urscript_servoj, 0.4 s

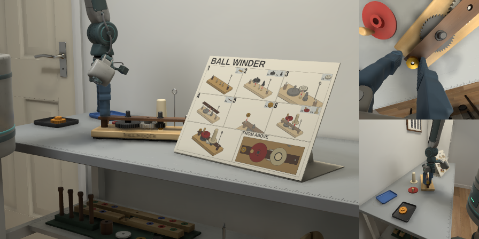R joints 22 49 119 0 12 -161, 450 -171 81, 0 0 -100, -67 -74 0, 40. Torso joints 327. Base. Camera -915 -1293 367, 84 52 -18, 52 -85 -1
servoj([0.3875, 0.8561, 2.0755, 0.0065, 0.2047, -2.8016])
rq_move(143)
set_torso([0.327])
set_base([0.000, 0.000, 0.0000])

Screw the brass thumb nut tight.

servoj([0.3856, 0.8587, 2.0709, -0.0027, 0.2070, -2.8839])
rq_move(220)
set_base([0.000, 0.000, 0.0001])
